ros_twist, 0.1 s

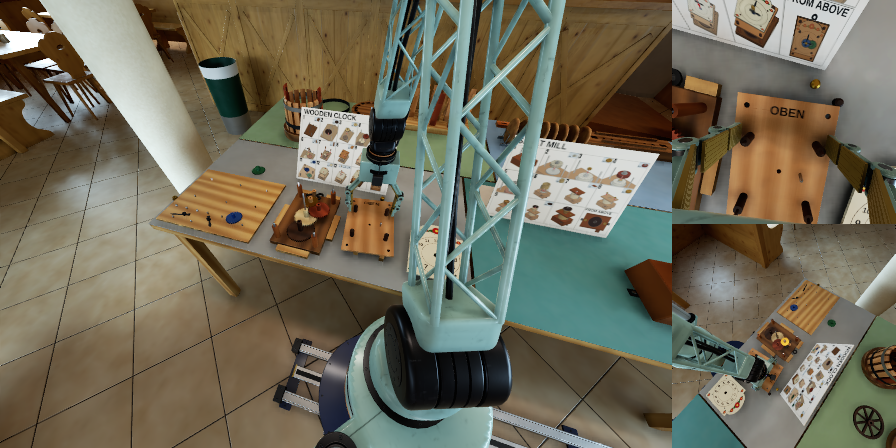R 500 -246 31, 0 0 -100, -63 -78 0, 150. Base. Head -30 50. Camera 46 172 671, 55 -32 -77, -50 -87 0

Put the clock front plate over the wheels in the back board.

twist: {linear: {x: 0.000, y: 0.000, z: 0.000}, angular: {x: 0.00, y: 0.00, z: 0.00}}
gripper: {position: 0.127}
cmd_vel: {linear: {x: 0.000, y: 0.000}, angular: {z: 0.00}}
head: {pan: 0.00, tilt: 0.00}
